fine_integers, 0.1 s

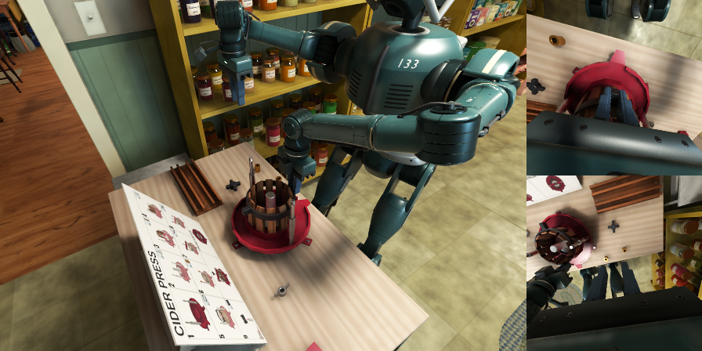R 400 -267 1094, 0 0 -100, -19 -98 0, 25. L 394 -45 890, 2 0 -100, 18 98 0, 13. Base. Camera 828 327 1438, -49 -57 -66, -74 67 -4
39975,-26741,109365,31253,-2937,-39,2520,39431,-4526,89046,2749,31112,-33,1290,0,0,0

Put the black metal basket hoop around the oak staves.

39977,-26746,109371,31254,-2938,-41,2520,39422,-4530,89146,2749,31050,-23,0,-6,-7,0
